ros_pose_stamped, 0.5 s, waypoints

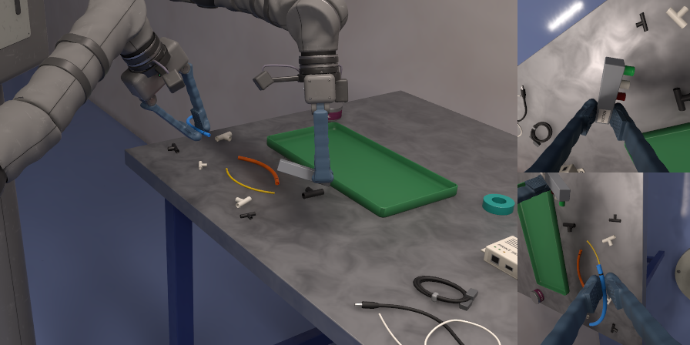R 477 -19 1000, 34 43 -84, -48 -69 -54, 5. L 697 -23 953, 14 -22 -97, -18 95 -24, 18. Camera 869 -1079 1446, -23 88 -42, 96 27 3
right_pose: {position: {x: 0.4767, y: -0.0193, z: 0.9999}, orientation: {x: -0.913, y: 0.294, z: -0.099, w: 0.266}}
right_gripper: {position: 0.0046}
left_pose: {position: {x: 0.6974, y: -0.0235, z: 0.9533}, orientation: {x: -0.098, y: 0.987, z: -0.115, w: 0.059}}
left_gripper: {position: 0.0183}

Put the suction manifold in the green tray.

right_pose: {position: {x: 0.5374, y: 0.0237, z: 0.9949}, orientation: {x: -0.913, y: 0.292, z: -0.099, w: 0.267}}
right_gripper: {position: 0.0000}
left_pose: {position: {x: 0.6404, y: 0.0167, z: 0.9593}, orientation: {x: -0.448, y: 0.855, z: -0.148, w: -0.217}}
left_gripper: {position: 0.0000}
